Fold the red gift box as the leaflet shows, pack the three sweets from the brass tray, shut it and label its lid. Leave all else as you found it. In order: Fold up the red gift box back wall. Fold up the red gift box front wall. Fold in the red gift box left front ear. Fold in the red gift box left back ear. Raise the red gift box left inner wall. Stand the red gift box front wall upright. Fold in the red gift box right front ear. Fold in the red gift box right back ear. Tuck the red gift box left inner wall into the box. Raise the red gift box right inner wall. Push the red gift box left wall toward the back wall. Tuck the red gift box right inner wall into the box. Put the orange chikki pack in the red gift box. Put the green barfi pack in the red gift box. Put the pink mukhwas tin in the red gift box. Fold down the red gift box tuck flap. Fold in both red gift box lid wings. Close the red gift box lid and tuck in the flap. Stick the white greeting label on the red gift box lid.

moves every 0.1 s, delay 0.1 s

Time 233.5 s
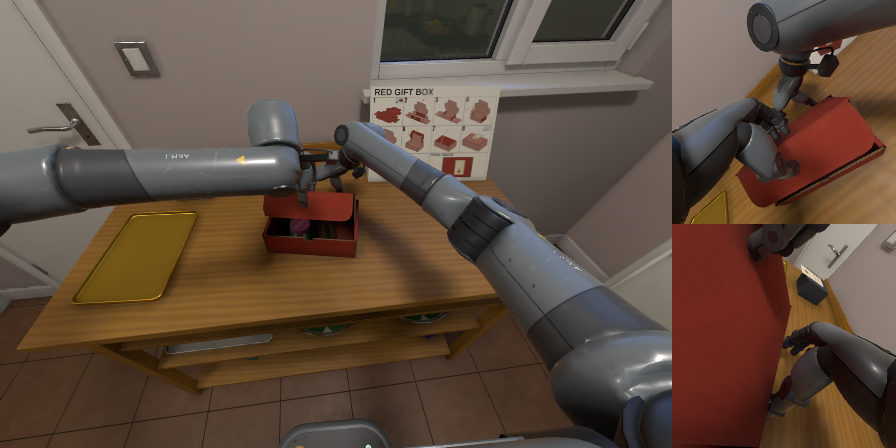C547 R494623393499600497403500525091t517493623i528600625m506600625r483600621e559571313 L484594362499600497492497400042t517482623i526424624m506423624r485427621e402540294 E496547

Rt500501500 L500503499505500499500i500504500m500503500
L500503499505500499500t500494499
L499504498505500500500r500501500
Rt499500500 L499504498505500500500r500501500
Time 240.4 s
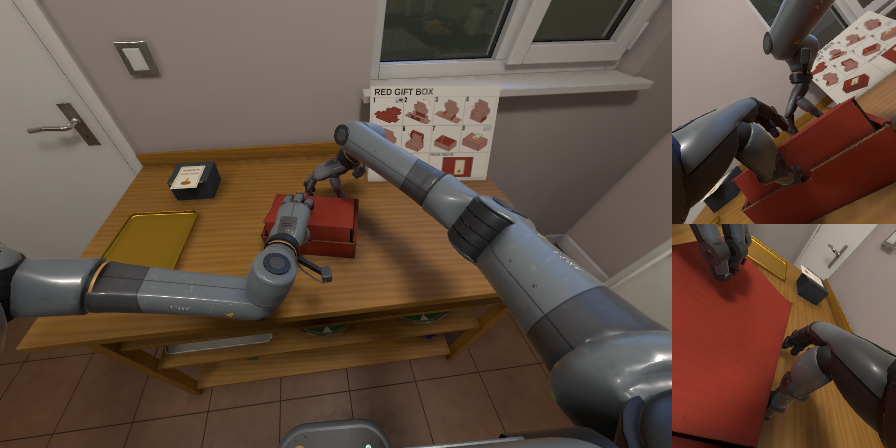C547 R494623394499600497403500525091t517493623i528600625m506600625r483600621e559571313 L483609355506577563493564423060t518492623i527415625m506415624r484415621e394564286 E496547

R509467502500502501500 L499503499497500500500
R515459499500504502500t500499500i500498500m500498500r500498500 L499503499497500501500t498511499
R522465489501508502500t500491497i499493500m500493500r501493500 L500502499497500501500t498510499
R526476479503512503500t500496499i499489500m500488500r501488500e558507483 L500502500497501500500t497508499
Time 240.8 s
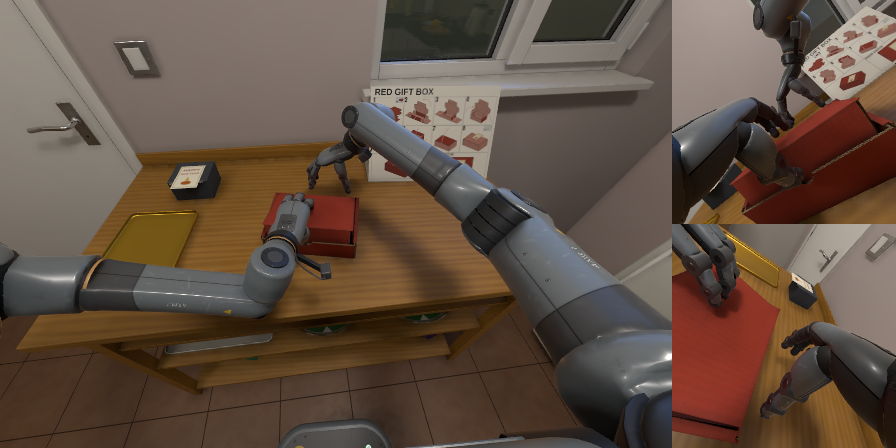C547 R499608393497600498404498529089t517493624i528598625m506599625r483599621e571568312 L483609355506580560493560420063t518495623i527415625m506415624r484415621e394563286 E496547

R530483472503514504500t500504501i499489500m500488500r501488500 L500503499497501500500t498506500
R532484468503515505500t500509502i499490500m500488500r501488500 L499502499497500501500t499505500
R532484466503516506500t500508501i499490500m500488500r501488500 L499502499497500501500t500504500
R531484466503516505500t500510500i499490500m500488500r501488500 L499502499497500500500t500504499
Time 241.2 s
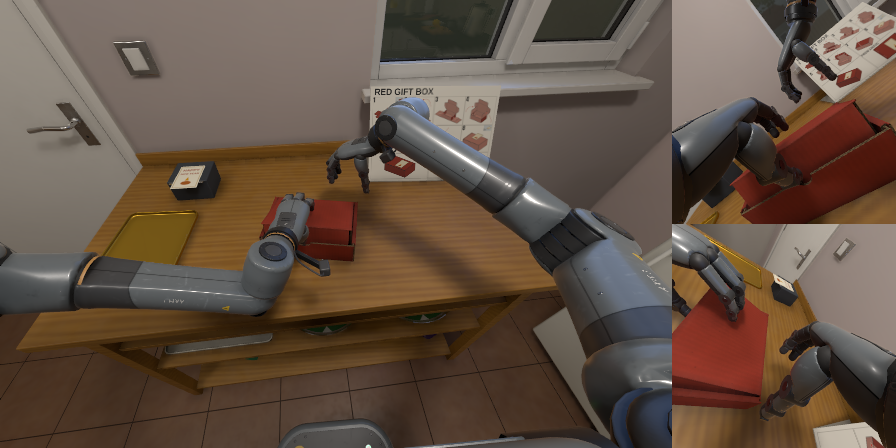C547 R513599381491599505414490549072t517495624i527584625m506584625r484583621e597572298 L483609355505583556492556418062t516494624i527415625m506415624r484415621e393561286 E496547

R526486471503513504500t500510500i499489500m500488500r501488500 L499503498497500500500t499504499
R519490479502509503500t499510500i499488500m500489500r501489500 L499505496497501500500
R512495488501506502500t499510500i499494500m500494500r500495500 L499509495497501500500t500504500e500498500
Rt500510500i499494500m500496500r500497500 L499514493497500500500t500504500
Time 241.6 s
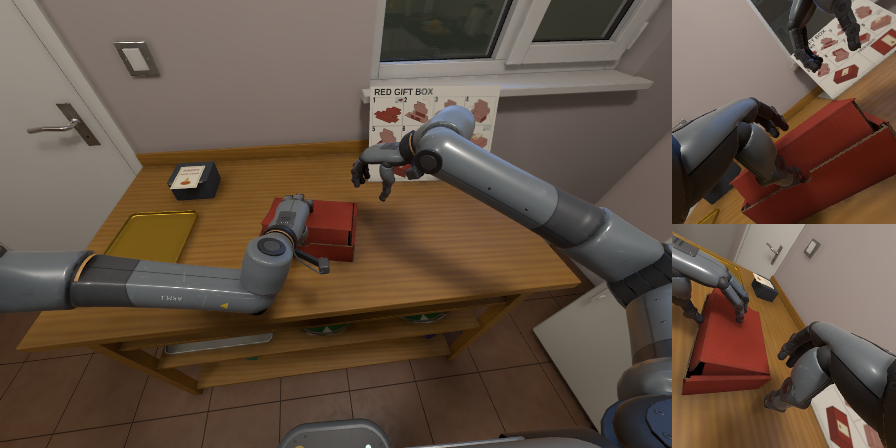C547 R523594370487598512425482564046t517507624i526570625m506569625r486568621e609571286 L483610354506585552491553415059t516491623i527415625m506415624r484415621e392560286 E496547

R500500501t500510500 L499519493497500500500
Rt500512500 L499525495t501511500
Rr500499500 L498528497t502517501
Rt501511498i500494498m500497499 L498530499t502522502i500502500
